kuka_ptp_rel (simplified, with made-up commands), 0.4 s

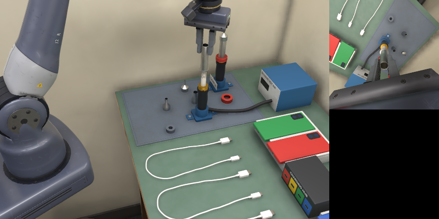R joints 9 36 69 0 76 -36, 561 -80 247, -1 0 -100, -46 89 0, 20. Torso joints 539. Base. Camera -59 -662 760, 47 59 -66, 77 -64 -2

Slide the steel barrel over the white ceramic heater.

PTP_REL {A1 -0.06, A2 2.33, A3 3.01, A4 0.00, A5 -5.34, A6 0.07}
GRIP(0.0)
